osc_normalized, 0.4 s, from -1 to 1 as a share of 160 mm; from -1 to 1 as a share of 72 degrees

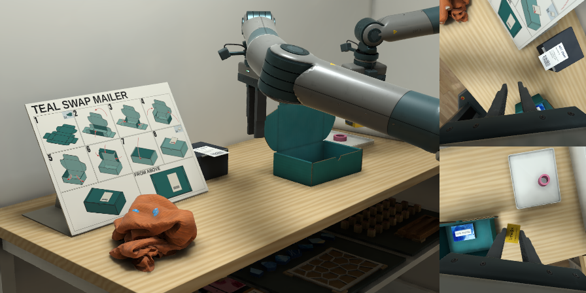R 657 -278 128, 13 -6 -99, -43 -90 0, 35. L 703 156 161, 0 0 -100, 88 -47 0, 30. Base. Camera -262 1480 554, 61 -75 -26, -77 -63 1

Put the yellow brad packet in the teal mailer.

[-0.057, 0.556, -0.123, 0.000, 0.000, 0.163, 0.49, 0.002, 0.003, -0.002, 0.000, 0.000, 0.000, 0.53, 0.000, 0.000, 0.000]
